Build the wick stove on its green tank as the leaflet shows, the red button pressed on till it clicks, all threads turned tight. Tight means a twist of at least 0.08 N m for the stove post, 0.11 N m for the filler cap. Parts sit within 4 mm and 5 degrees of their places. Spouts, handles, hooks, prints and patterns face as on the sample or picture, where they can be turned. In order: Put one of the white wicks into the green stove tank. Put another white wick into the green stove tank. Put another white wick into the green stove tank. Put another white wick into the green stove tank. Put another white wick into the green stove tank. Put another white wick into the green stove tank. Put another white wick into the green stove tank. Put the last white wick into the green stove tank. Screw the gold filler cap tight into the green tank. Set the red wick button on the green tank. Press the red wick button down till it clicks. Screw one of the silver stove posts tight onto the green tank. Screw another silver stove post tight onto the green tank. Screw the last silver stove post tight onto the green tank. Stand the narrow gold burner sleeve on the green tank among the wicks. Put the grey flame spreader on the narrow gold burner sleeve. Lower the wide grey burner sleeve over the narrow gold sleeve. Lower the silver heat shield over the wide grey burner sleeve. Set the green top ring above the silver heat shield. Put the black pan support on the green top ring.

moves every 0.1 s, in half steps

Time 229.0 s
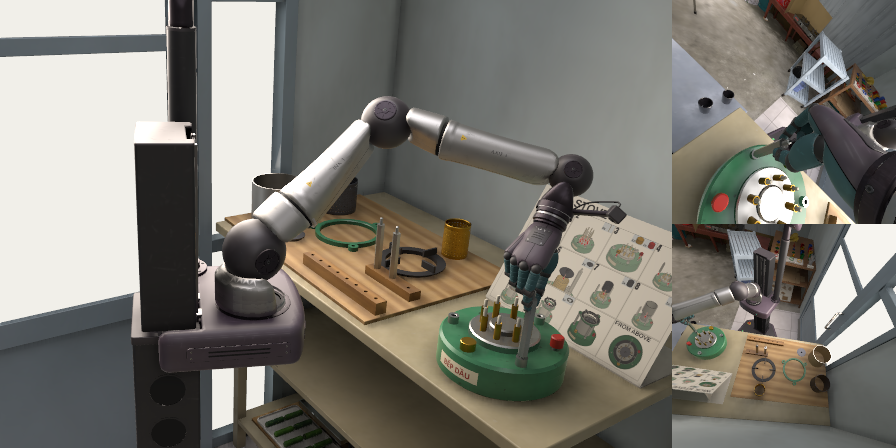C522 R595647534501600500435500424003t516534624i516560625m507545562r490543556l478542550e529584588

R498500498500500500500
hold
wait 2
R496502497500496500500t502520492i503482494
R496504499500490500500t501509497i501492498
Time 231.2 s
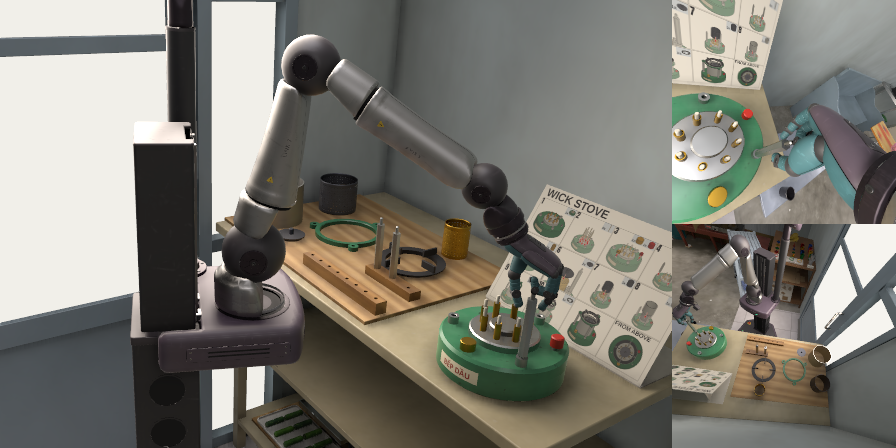C522 R595647534499600500599501485014t515526624i515567625m506543573r490540566l478539560e493554554

R500496498500410498500
R500498498502396498500
R502498500502378498500
R500500500503362496500
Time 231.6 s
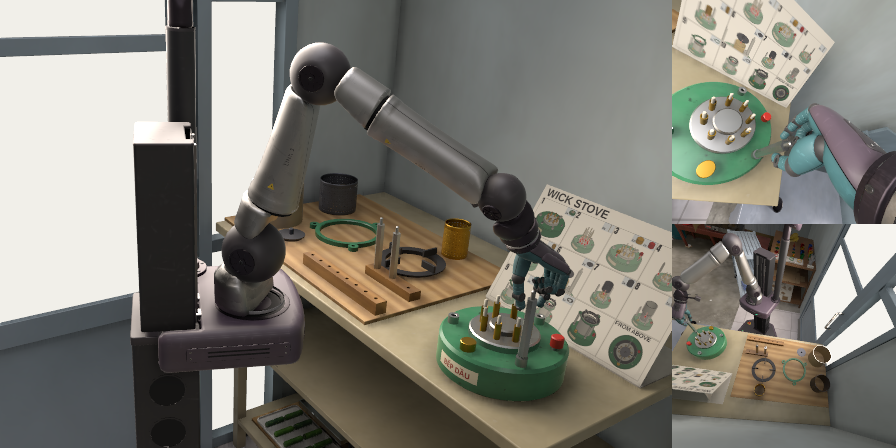C522 R595646534499600499589502546014t515526624i515567625m507543574r490540566l478539560e497555544

R500500500503354496500
R498500500502352498500
R496500497502350500500
R495502497502350500500
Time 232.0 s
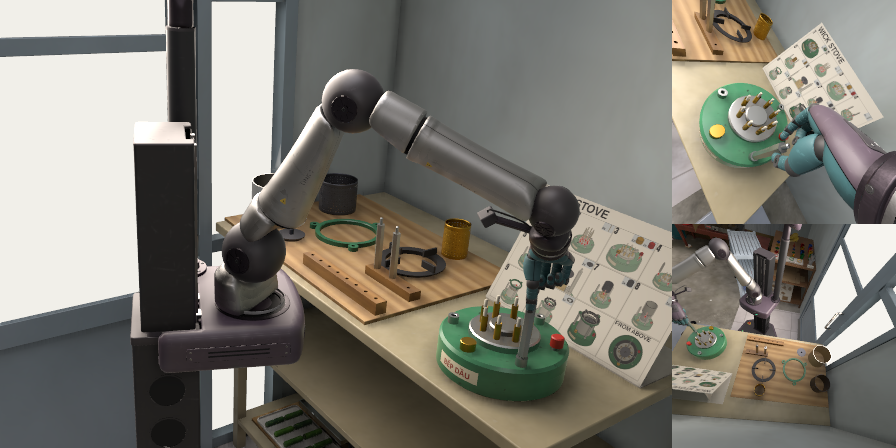C522 R596646535501600499528500596014t515526625i515567625m507543574r490540566l478539560e510563532

R495502497502352502500e607580466
R495504497500384502500
R496504499500428502500
hold
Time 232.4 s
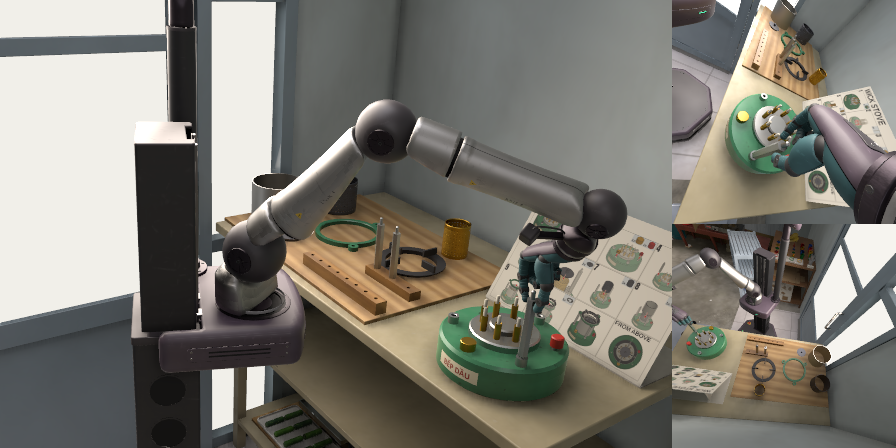C522 R596646534501600500472500596014t515526625i515567625m507543574r490540566l478539560e524573527

R496502499
hold
hold
Rt500506500i501495500
R498500500500504502500
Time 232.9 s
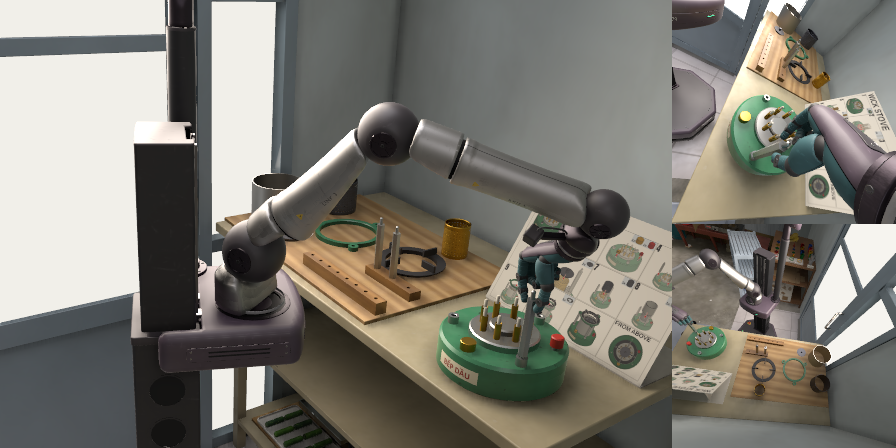C522 R595646534501600500467500594013t515527625i515567625m507543574r490540566l478539560e525574527

R498500500500508500500i501495500
R498500498500512500500t499500500i500495500
R496500499500518500500i500495500
R496502499500530500500t500499500i500495500
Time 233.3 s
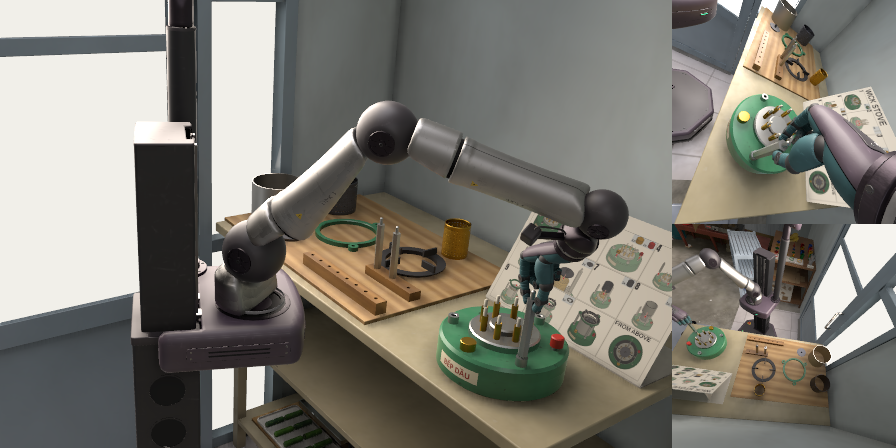C522 R595646534500600500471500596007t515530625i516561626m507543574r490540566l478539560e524573527

R498502500500564500500t500503499i500498499
R498502500498600500500t501511497i501492497m500500499r500500499l501500499
R498500500500628500500t502519495i503485494m500500497r500500497l501500497
R498500500500642498500t503522493i504480492
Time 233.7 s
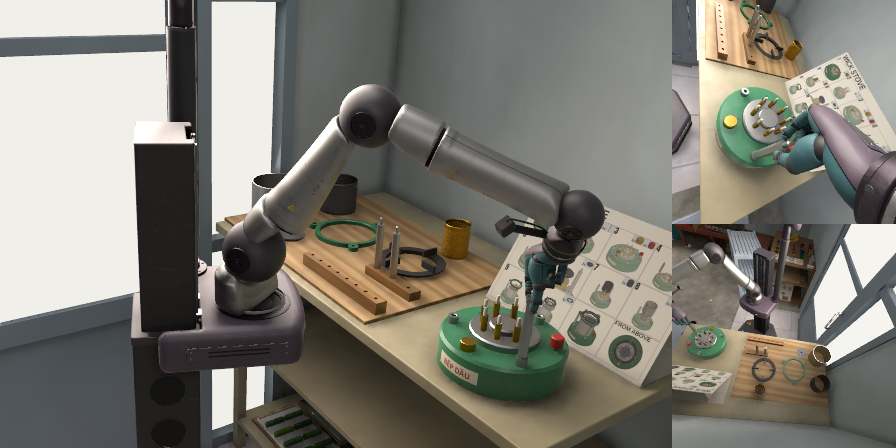C522 R595646534500600499516501599004t514532624i516558625m507544573r490540565l479539559e515566530

R498500498500648498500m500500497r500500497
R498500500500648498500i503480491m500500497r500500497l501500497
R496500499500638498500t505521492i500480491m500500497
R496500499500628498500t507521493m500500497r500500497
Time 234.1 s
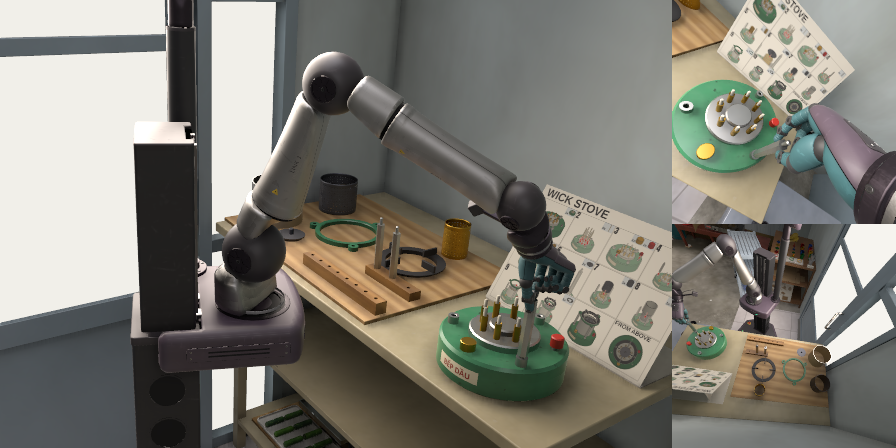C522 R596646533499600500576501565001t511533624i525555625m507544570r490540562l479539556e500557540

R496500501500616498500t511520493i495482491m500500497r500500497l500500498
R496500497498604498500i500481492m500500497l500500498
R496500497498594498500
R496500499498588498500t505520493i503480492m500500497r500501498l500501499
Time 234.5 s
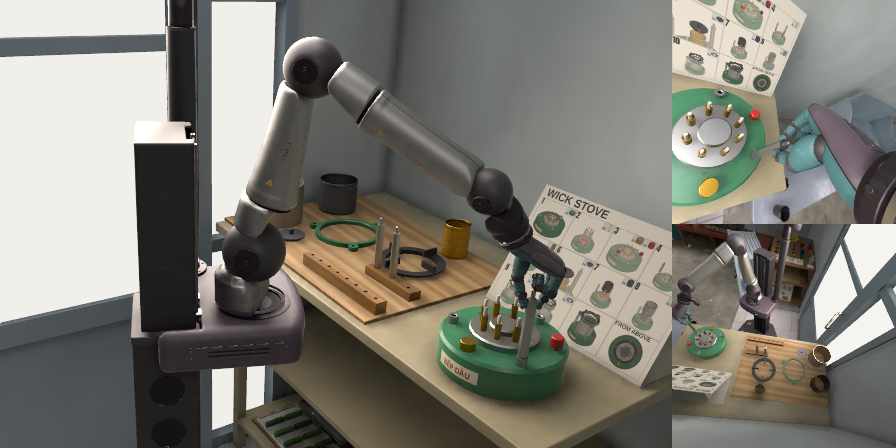C522 R595646533499600500600501501003t517534624i516559625m507544566r491540559l479539553e493554550

R498500502500586500500
R498500502500586500500
R498500500498586500500t501518493i504479492m500501499r499501499l500501499
R498500500498596500500e527524601
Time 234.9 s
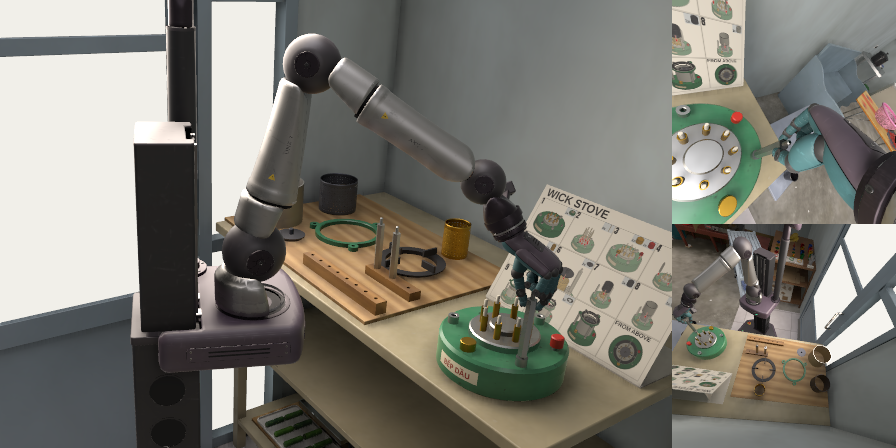C522 R595647533500600502590501456003t517534624i515559625m507544563r490541557l479540552e493554560

R496500499496614501500
R496500499496632501500i504478491r500501499l500501499
R496500499496644501500
R498498502496648501500
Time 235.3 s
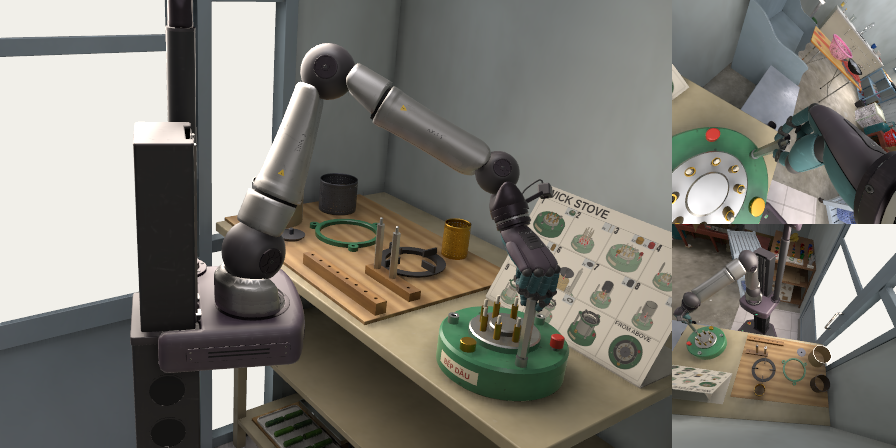C522 R595647533500600501544501410002t514533624i527556625m507545563r490542556l478541551e502561579

R499498504498650502500t506520493i493480490r500501500
R499498504498650502500t511521492i492481490
R498498502500650502500
R496500501500624502500t513521493i498480491
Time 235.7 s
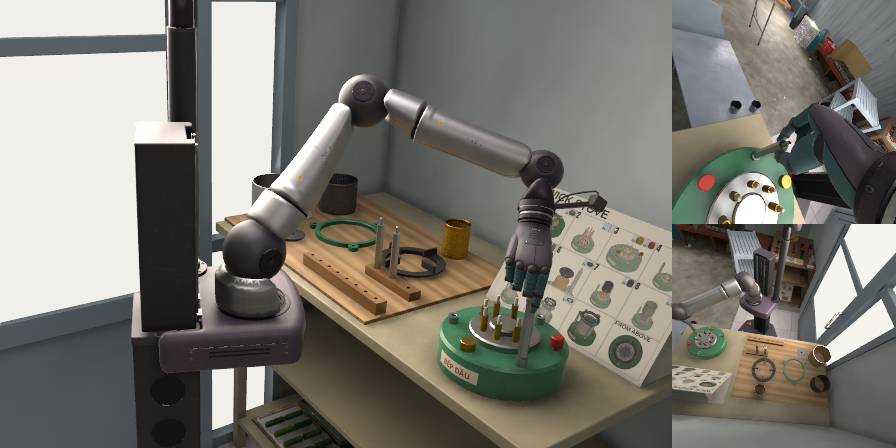C522 R595646533501600500464500407004t515532624i517558625m507545563r490543556l478542551e520576589

R495500503500580502500t508522492i503482492
hold
Rt503521493i500479491
hold
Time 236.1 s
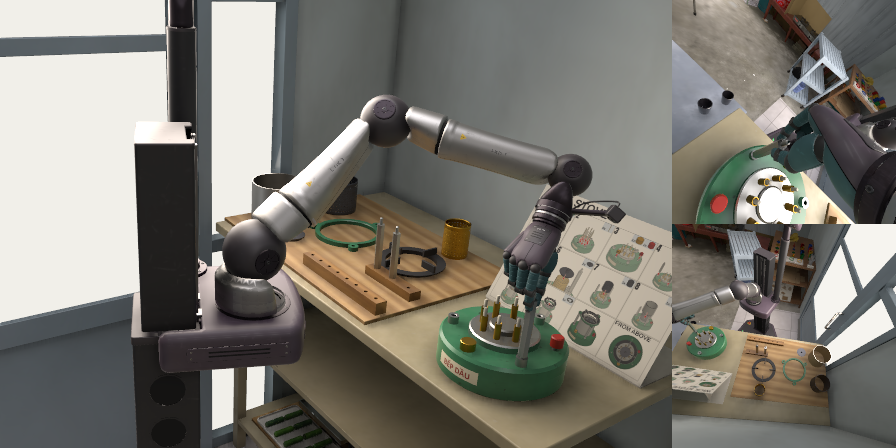C522 R595646534500600499434500424004t519533624i518559626m507545563r490543556l478542551e529583588

hold
R498500500502496500500t501515495i502484494
R498500500500490500500t500505498i501495498
R498500500500480500500t499499500i500501500
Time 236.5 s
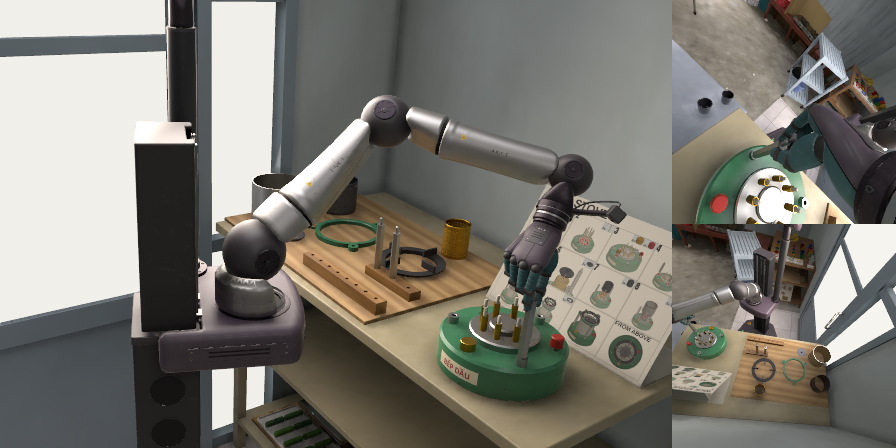C522 R595646534500600500436500424004t520533624i516559626m507545563r490543556l478542551e528583587

R498500500500466500500t499497500i500503500
R498500498500432500500t500495500i500505500
R498500498500398500500t497494500i500507500m500498503r500498503l500499504
R498502498500370500500t497496500m500497505r500497504l500499503
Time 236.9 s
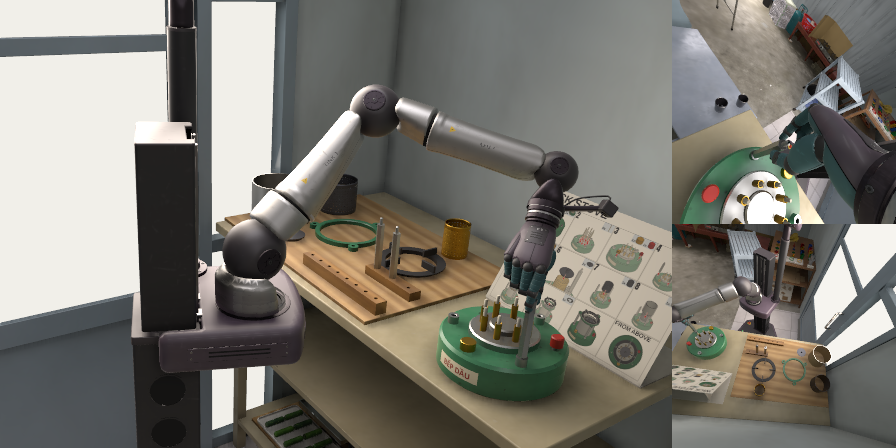C522 R595646533500600500461500408011t519528624i516564626m507544564r490543557l478541551e521577589

R498502500500358500500t496499500i499503500m500499507r500498506l501498506
R500502500500352500500m500500506l500500503
R500502502500352500500i500499500m500501505r500500503l500500503
R500502502498358500500m499501504r500500502l500500502
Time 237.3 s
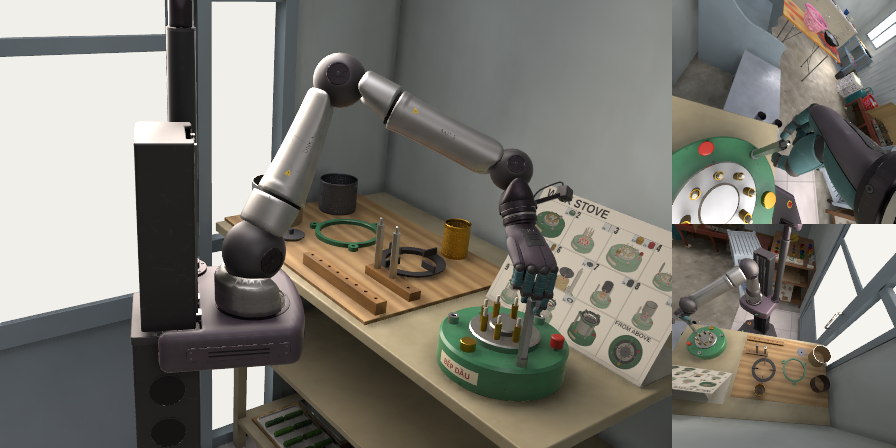C522 R595646533499600501537501407013t515527624i515568626m507543571r490540563l478540557e503563581

R500504502500368498500m499500502r500500502
R500502502500380498500m500501502r500500502
R500498500501394496500r500500502l501500501
R498496498499406496500
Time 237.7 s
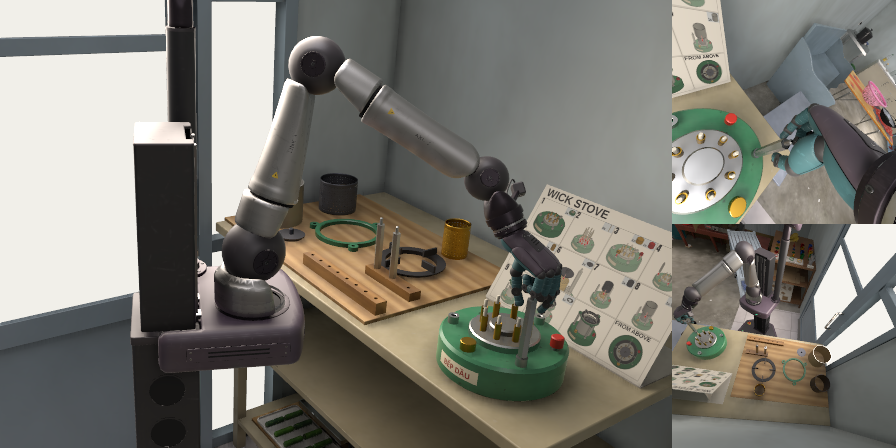C522 R595647534498600501587502451013t515527624i515567626m507543574r490540565l478540558e494555563

R498496498499412496500l500500501
R498498498498414498500l500499501
R498498498500414498500
R500498498500412498500
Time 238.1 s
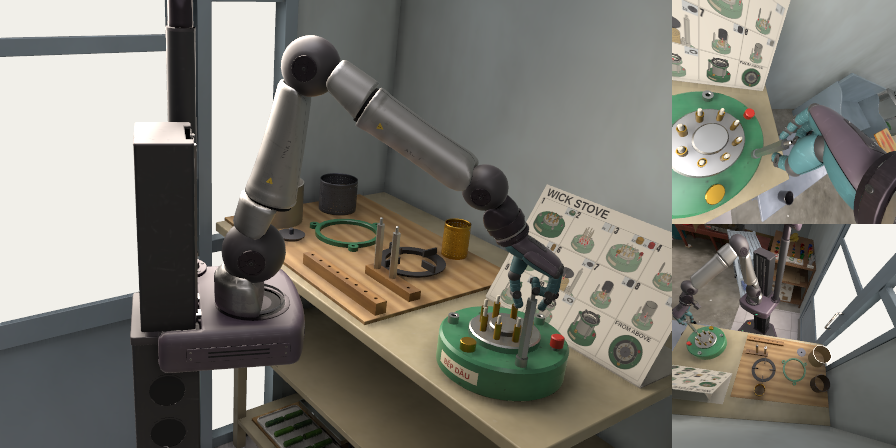C522 R595647534499600499600501496013t515527624i515567626m507544574r490540566l479539560e493554551

R500498500502400498500
R500498500502382498500
R500500500502366498500
R500500500502356498500
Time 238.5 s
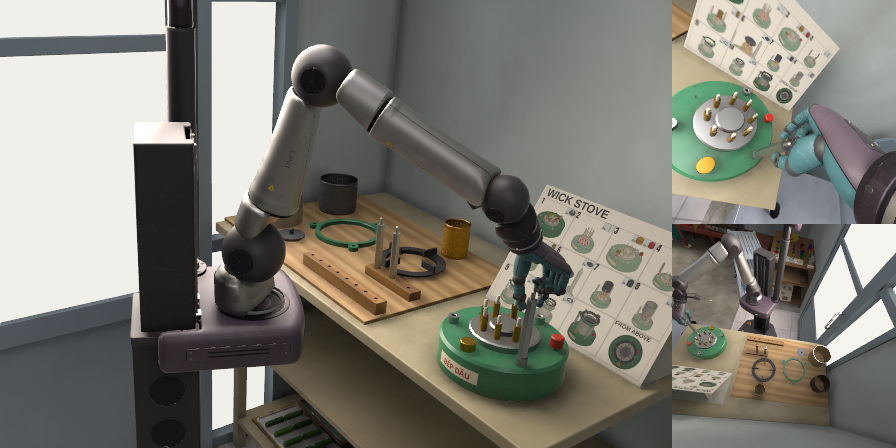C522 R595646534499600499585502553013t515527624i515567626m507544574r490540566l479539560e499556541

R498500500502352498500
R496500499502350498500
R495502497502350500500
R495504497502350502500
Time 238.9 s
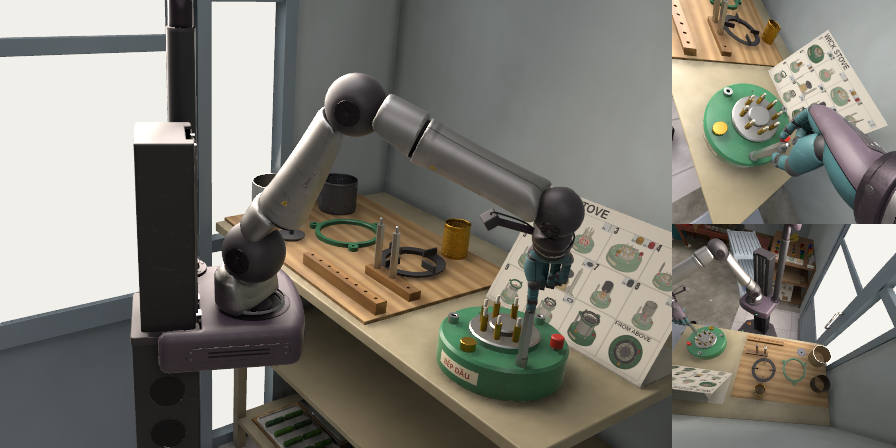C522 R596646535501600499531501595014t515527625i515567626m507544574r490540566l479539560e513565529

R495504497502380502500
R496504497499424504500
hold
hold
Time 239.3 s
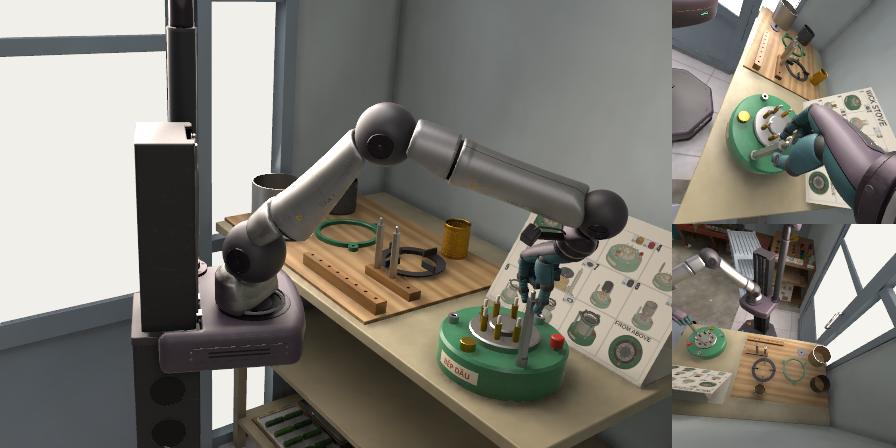C522 R596646534501600500471500596014t515527625i515567626m507544574r490540566l479539560e524574526

R496502499500496502500
R498502500500498500500
hold
hold
R498500500500502500500t500505500i500494500
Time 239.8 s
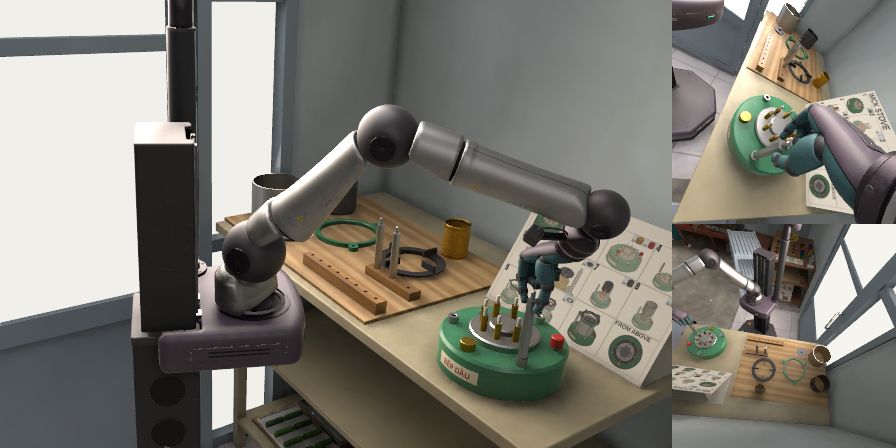C522 R595646534500600500467500594014t515527625i515567626m507544574r490540566l479539560e524574526

R496500499500504500500
R496500497500508500500t500505500i500494500
R496502499500512500500t499500500i501493500
R498502500500518500500i501494500
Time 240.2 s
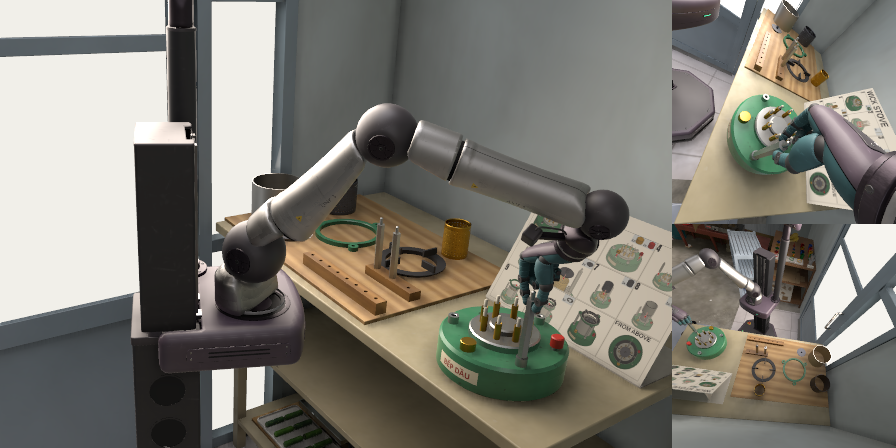C522 R595646534500600500470500595007t515530625i516561626m507544574r490540566l479539560e524574526

R498502500500530500500t501505499i501495499
R498502500500564500500t502514496i502489495m500500498r500500498l500501498
R498502498498600500500t503522493i503482492m500500497r500500497l501500497e431442527
R498500500500628500500t503522492i503479491
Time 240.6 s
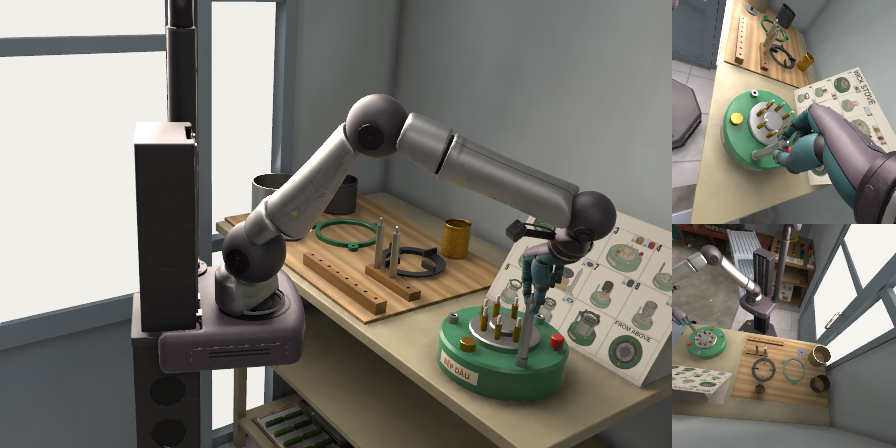C522 R595647534500600500498500600004t514532624i517558625m507544573r490540564l479539558e518569527

R498500500500642498500t504522492m500500497r500500497l501501497
R498500498500648498500m500500497r500500497l501501497
R498500498500648498500m500500497
R498500498500638498500m500500497r500500497l500500498
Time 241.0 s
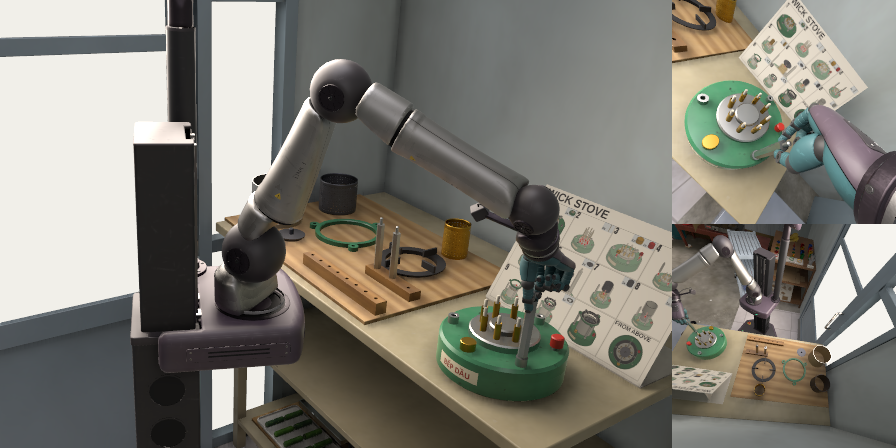C522 R596647534499600500569501572003t514533624i516558625m507544569r490540561l479540555e503559536

R496500497498628498500
R496500497498616498500m500500497r500501497l500500498
R496500497498604498500
R496500499498594498500t505520493m500500497l500501498
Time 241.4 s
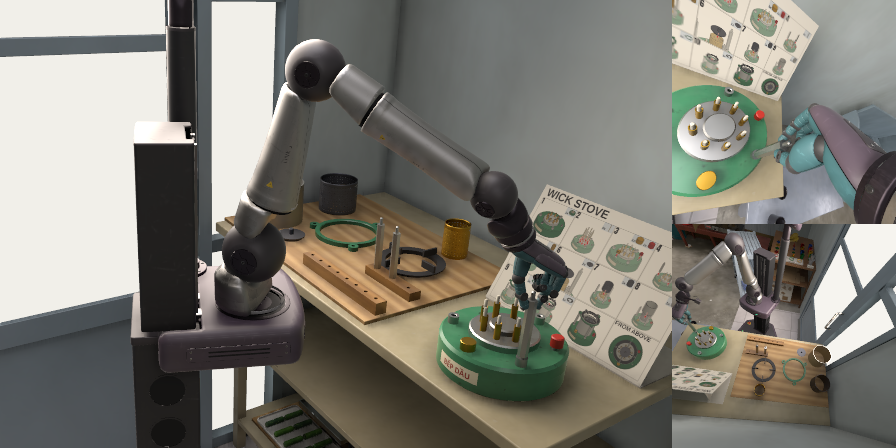C522 R596647534499600500599501513003t514533624i516559626m507544566r491541558l479540552e494554547

R496500499498586498500
R496500499498584500500m500500497r499501499
R496500499500586500500
R498500500498586500500
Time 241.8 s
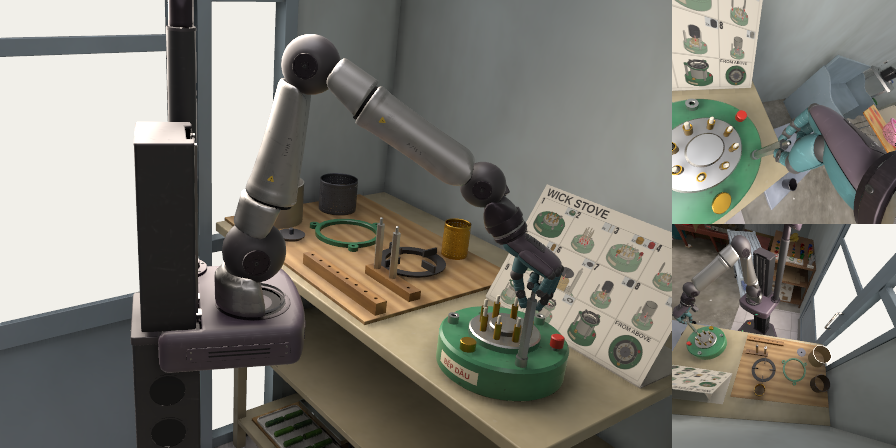C522 R595647533500600501594500467003t515534624i516559626m507544563r490542557l478541551e492554557

R496502499498598502500m500501500r500501499l500501500
R496500499498616502500e546536617
R496500499496634501500
R496500499496644501500
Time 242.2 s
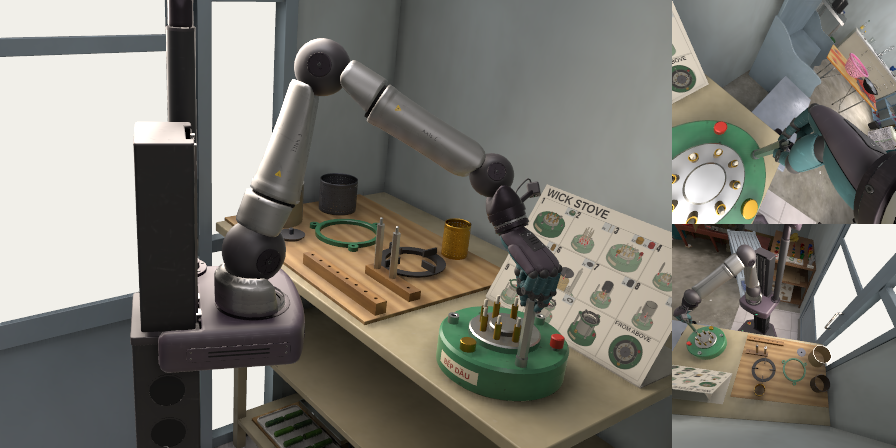C522 R595647533500600502560502420004t516533624i516559626m507545563r490542556l478542551e499558573

R496498499496648501500
R496500501496648501500
R496500501498648502500
R496500501500648502500
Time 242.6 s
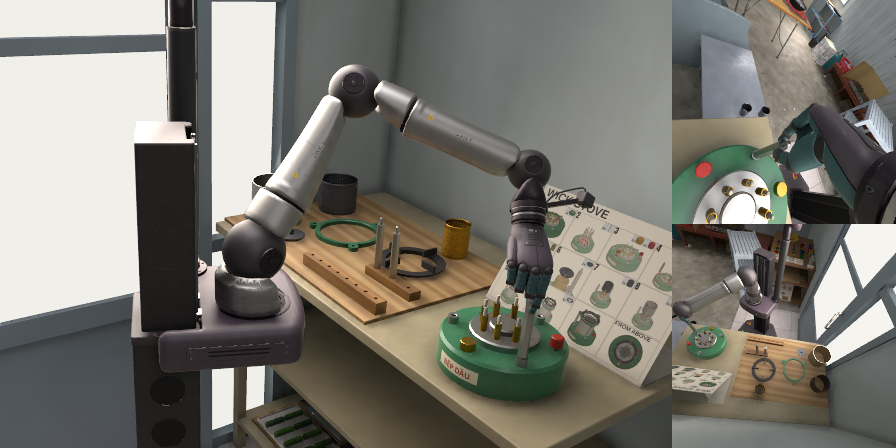C522 R595647533501600500484500401004t516533624i516558626m507545563r490542556l478542551e515572588

R498500502500624502500
R498500502500580502500
hold
hold
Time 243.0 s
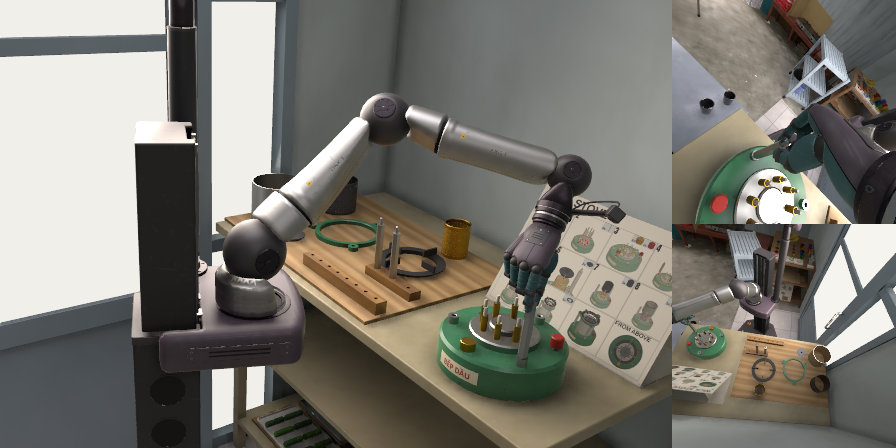C522 R595647533500600499435500424004t516533624i516558626m507545563r490542556l478542551e528582587

hold
hold
R498500500502496500500t502516495i503484494
R498500500502490500500t501505498i501494498
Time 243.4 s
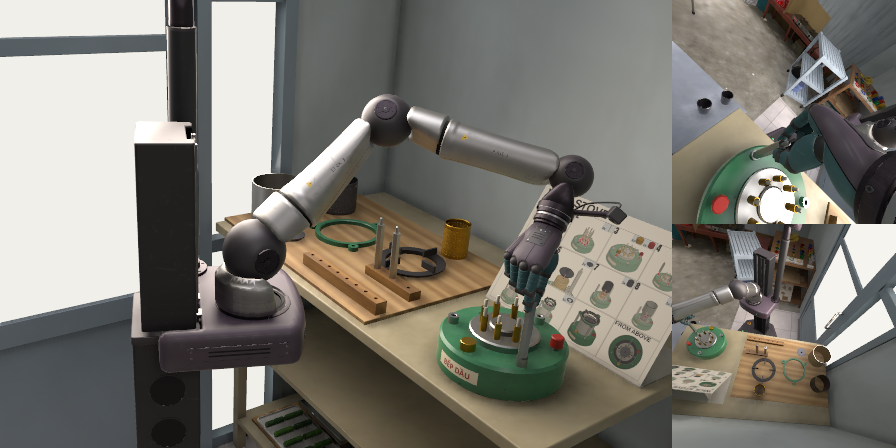C522 R595647534500600500435500424004t516533624i517559626m507545563r490542556l478542551e529583586

R498500500500480500500t500499500i500501500
R498500500500466500500t500497500i499503500
R498500500500432500500t500495500i499505500
R498500498500398500500t499493500i499507499m500498503r500500503l501498502
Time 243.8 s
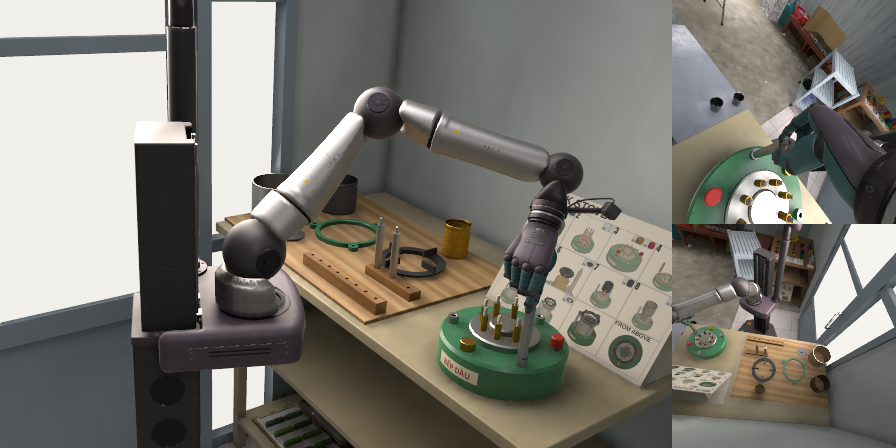C522 R595647534500600500454500411011t516529624i516563626m507545563r490542556l478542551e525580588

R498500498500370500500t499496500m500499504r500499504l500499503
R498502498500358500500t499499500i499503500m499500506r500498507l501498506
R500502500500352500500m499500506r500500504
R500502500498352500500m500500503r500500504l500499502
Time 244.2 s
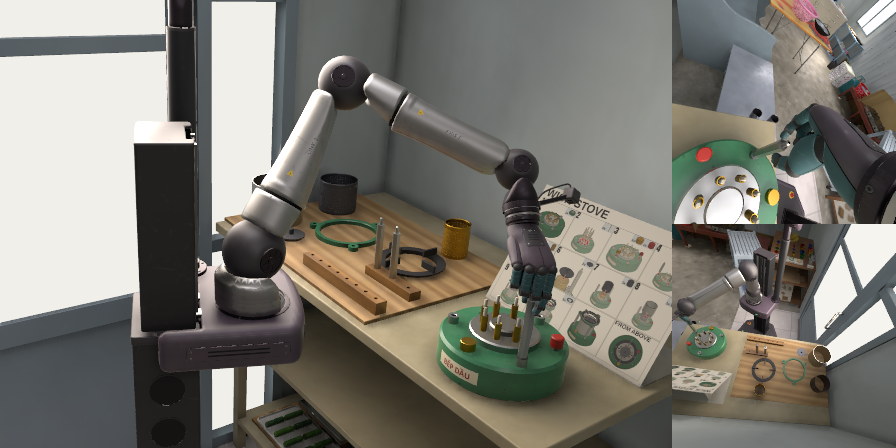C522 R595646533499600501517501402015t515526624i515568626m506544569r490541562l479540556e508566584

R500502502498360498500t500501500m500500502r500500502l500500502
R500504502500368498500m500500502r500500502
R500502500500382498500r500500502
R500498498500394498500m500500502l500500501
